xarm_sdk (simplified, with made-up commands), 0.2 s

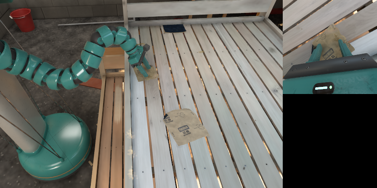R 728 -51 465, 49 -16 -86, -30 -95 0, 55. Camera 662 -840 1144, 3 68 -73, 100 -6 -1
arm.set_servo_cartesian([728.2, -50.5, 465.1, 179.9, -30.9, -17.7])
arm.set_gripper_position(423)

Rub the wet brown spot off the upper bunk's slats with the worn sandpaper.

arm.set_servo_cartesian([722.6, -43.8, 457.3, 179.7, -30.0, -17.4])
arm.set_gripper_position(427)
